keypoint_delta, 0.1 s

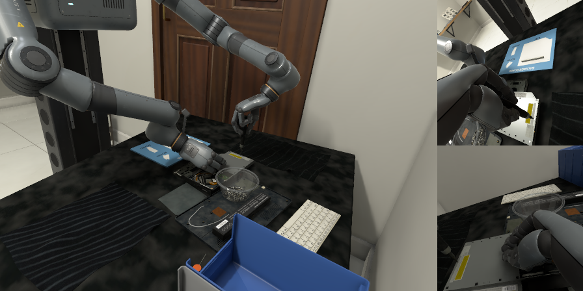R 36 427 749, 64 63 45, 58 -1 -82, 0, tips 17 42 123, 24 53 125, 6 44 71, -13 41 63. L 112 341 838, -2 100 -4, 100 3 9, 8, tips 16 -34 123, 24 -58 124, 6 -59 124, -14 -43 56. Base. Camera 960, 3 44 90, 100 -7 0

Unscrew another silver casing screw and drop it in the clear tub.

R500501500498500503503500496t500503500i500497499m500500500r500500500 L494501502495500506517501488t505465483i499519491m500519489r500500500 B500500500
